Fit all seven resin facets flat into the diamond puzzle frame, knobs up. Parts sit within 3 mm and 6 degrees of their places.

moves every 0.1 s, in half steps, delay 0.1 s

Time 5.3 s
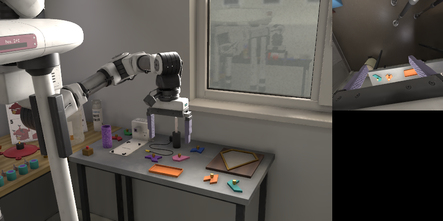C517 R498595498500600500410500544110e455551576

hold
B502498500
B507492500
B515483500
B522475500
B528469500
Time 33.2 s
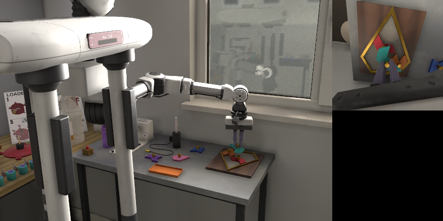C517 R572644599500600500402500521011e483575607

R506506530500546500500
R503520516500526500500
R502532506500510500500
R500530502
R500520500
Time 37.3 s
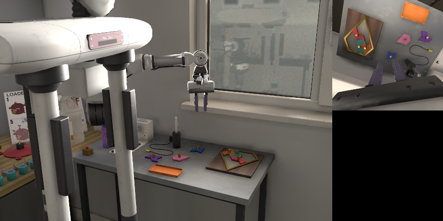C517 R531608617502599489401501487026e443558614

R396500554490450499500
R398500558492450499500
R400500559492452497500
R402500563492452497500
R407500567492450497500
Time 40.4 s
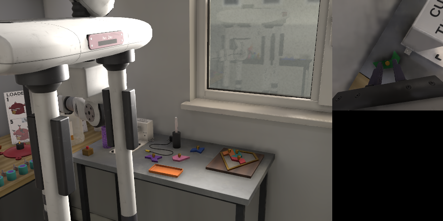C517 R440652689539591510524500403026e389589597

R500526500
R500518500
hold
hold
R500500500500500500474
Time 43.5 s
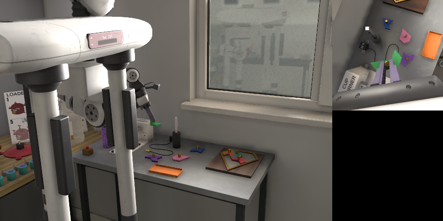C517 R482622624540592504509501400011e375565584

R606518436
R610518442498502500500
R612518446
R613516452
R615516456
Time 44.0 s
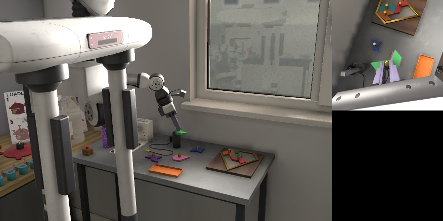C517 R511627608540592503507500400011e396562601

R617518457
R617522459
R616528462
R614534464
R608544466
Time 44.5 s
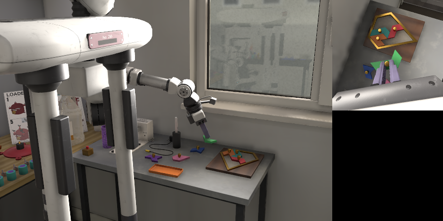C517 R542633597540592503507500400011e428563614

R598552471500498498500
R573558479
R547558487
R520544497
R500530502
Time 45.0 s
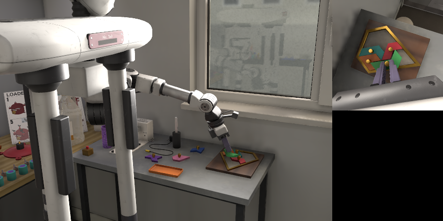C517 R562647591540591503507500400011e454571615

R492514503
R496504500
hold
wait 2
R500502502502500502500
R500506502
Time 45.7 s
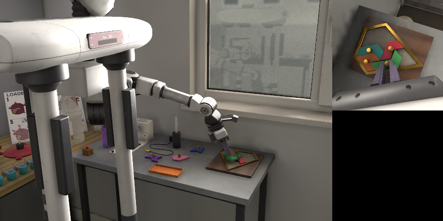C517 R562650591541591503507500400011e454574615

R500510500500500500500
R500510500
R500512500
R500512502
R500510502
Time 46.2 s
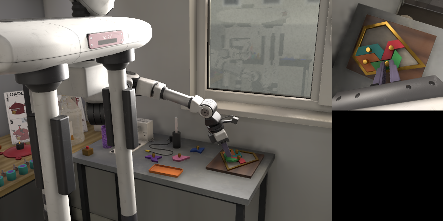C517 R562652592540592504507501400011e455575615

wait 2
R500498500500500500510
R500500500500500500508
hold
R500500500
hold
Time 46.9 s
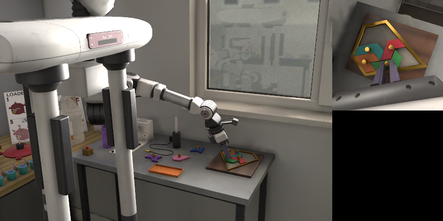C517 R562654592540592504507501400014e455576615

hold
hold
R500494500
R500486500
R496472500
R492460501500500502507
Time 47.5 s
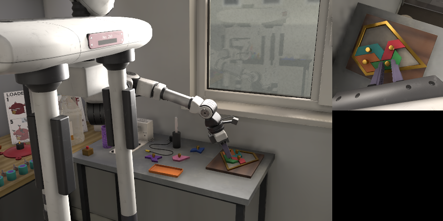C517 R562652592540591504507501400019e454575615

R472466504500500504500
R441482510501500508500
R411496514499500512500
R389500518497500516500
R377502519497500518500
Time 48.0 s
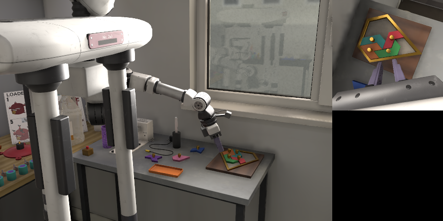C517 R550646594535593504508501400026e445569616

R373502519497500520500
R373502519499502520500
R373502519499502520500
R373502519497500520500
R373502519497500520500
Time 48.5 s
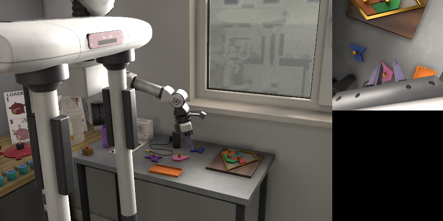C517 R517646599519598502507501400026e421561612

R375502519497500518500
R377500519497500518500
R393508516499500516500
R417520512499500514500
R448526508499500510500
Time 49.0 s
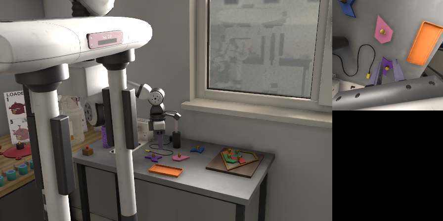C517 R485647604504600501507500400026e399554602

R476522506
R494514502
R500506500
hold
hold
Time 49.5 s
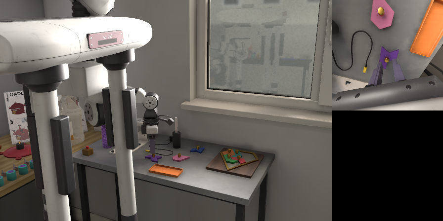C517 R478651605499600500507500400026e397555600

R502512502
R502524502502500500500
R502530502
R500528502
R500518500
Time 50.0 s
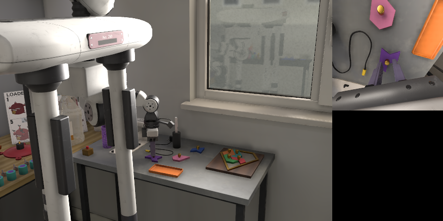C517 R479655605499600501507501400026e398557601

hold
hold
R500498500500500500474
hold
R500500500
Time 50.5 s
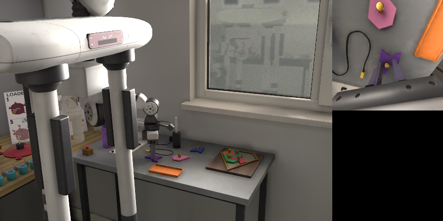C517 R479658605499600501507501400026e398559602

hold
hold
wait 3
R500492500
R504478500500502500500
R516456499500510500500
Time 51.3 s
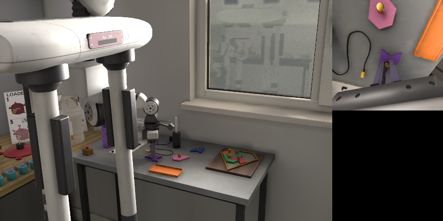C517 R479656605499600501507501400012e398558602

R536440497500524500500
R572444491500544500500
R601458487500562500500
R619478485500574500500
R623492485500578500500
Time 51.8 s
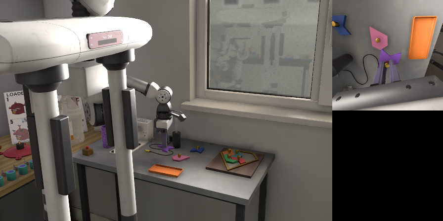C517 R496644603499600501470501404012e409553606

R627500485500578498500
R627502485500578498500
R627500483500578500500
R625500483500578500500
R625500483500578498500
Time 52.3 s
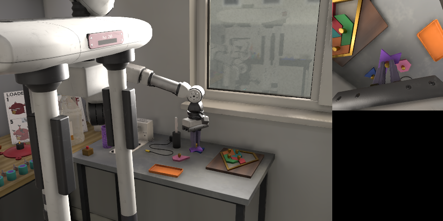C517 R529644598499600501415500447012e441559614

R625500485500578498500
R627500485500578498500
R627500485500578500500
R627500485500578498500
R621500485500576498500
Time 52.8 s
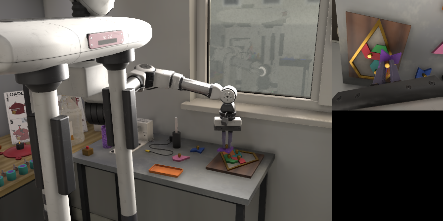C517 R563644594499600500401499516012e472567611

R599504489502562498500
R572508493502544498500
R540520497502524498500
R514532501500510500500
R502532504500502500500
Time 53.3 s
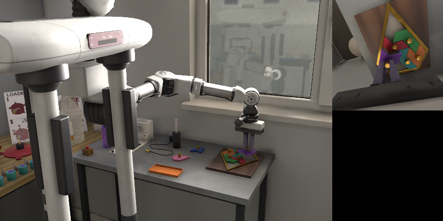C517 R582646591500600500416500554012e493573601

R500522502
R500510500
hold
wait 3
R500502500
R500504500
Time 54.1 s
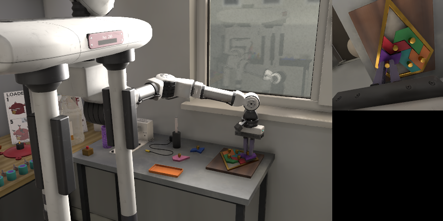C517 R582651592500600500416500555012e494576600

R500508500
R500512498
R498514498
R498512500
R500508500
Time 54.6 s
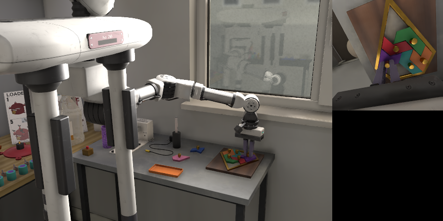C517 R582653591500600500416500555012e494577600

hold
hold
R500500500500500500510
R500500500500500500508
hold
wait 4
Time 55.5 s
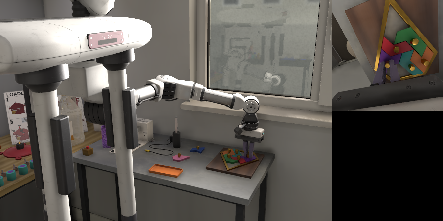C517 R582654591500600500416500555012e494577600

hold
hold
R500496500
R500486500
R496472500
R492460501500500500507
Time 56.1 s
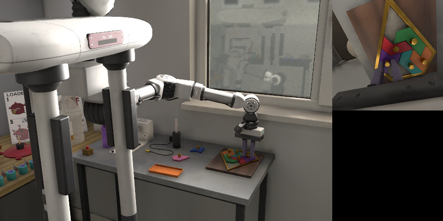C517 R582652591500600500416500555020e494577600

R474464506498498500500
R449480510494494502500
R419494514490490507500
R401498517490488507500
R389498518488486507500
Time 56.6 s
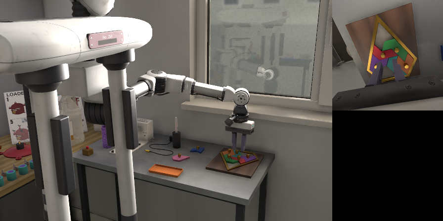C517 R569646594498600496414500551027e484573606

R387500518488486507500
R387500518486486507500
R387500518486488507500
R387498520486488507500
R387498518488486507500
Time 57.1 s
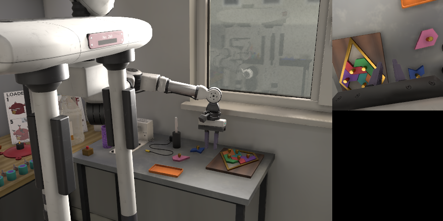C517 R540646598494599485408500540027e458572615

R389498518488486507500
R391500518486488505500
R405506517488490505500
R427516511490490505500
R454522507494494502500
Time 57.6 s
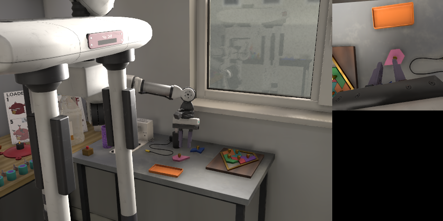C517 R512647603492596474404500529027e430572615

R480522503
R496516500
hold
hold
hold
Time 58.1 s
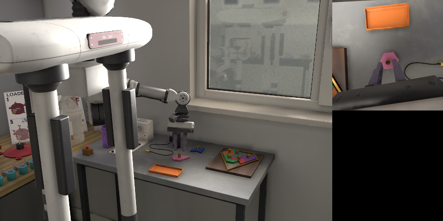C517 R508651604492596472404500527027e425574614

R500504500
R500512500
R500522500
R500528500
R500524500
R500516500
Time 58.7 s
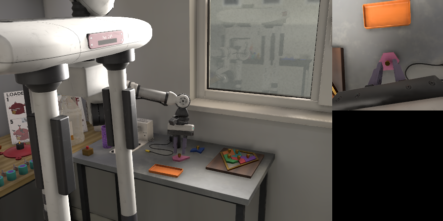C517 R508655604492596472404500527027e426576615

R500508500
hold
hold
R500500500500500500473
hold
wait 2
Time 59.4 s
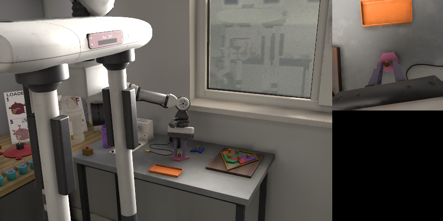C517 R508657604492596472404500527027e426577615

hold
hold
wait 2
R502490500
R504478500500498500500
R514456499500488500500
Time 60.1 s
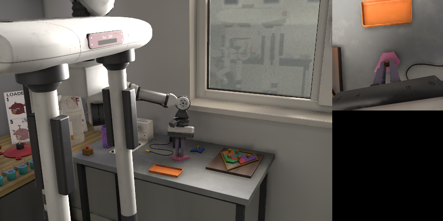C517 R509656604492596472404500527012e426577615

R530442498500476500500
R558444498500456500500
R584460496500436500500
R600480495500424500500
R606492496498420500500
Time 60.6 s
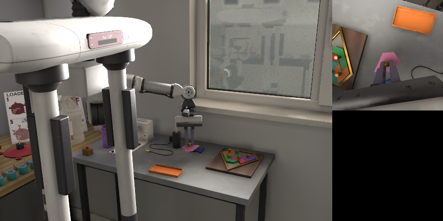C517 R523644603503596471401500490012e431572615

R606500496498418500500
R606502498500418500500
R606502498502418500500
R606500498502418498500
R604502498502418498500
